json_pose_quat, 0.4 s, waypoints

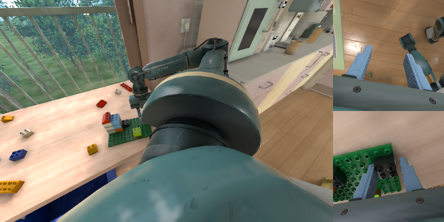R 273 -394 25, -15 20 -97, -81 -59 0, 38. L 392 186 221, 0 0 -100, -66 -75 -1, 54. Base. Head -71 45. Camera 56 -77 439, 23 -67 -71, -95 -32 0
{"right": {"position": [0.273, -0.394, 0.025], "rotation": [0.058, -0.885, 0.447, 0.114], "gripper": 0.038}, "left": {"position": [0.392, 0.186, 0.221], "rotation": [0.002, -0.936, 0.351, -0.001], "gripper": 0.054}, "base": [0.000, 0.000, 0.000], "head": [-1.240, 0.784]}

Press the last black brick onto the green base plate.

{"right": {"position": [0.303, -0.396, 0.057], "rotation": [0.062, -0.835, 0.539, 0.097]}, "left": {"rotation": [0.004, -0.938, 0.347, -0.002]}}
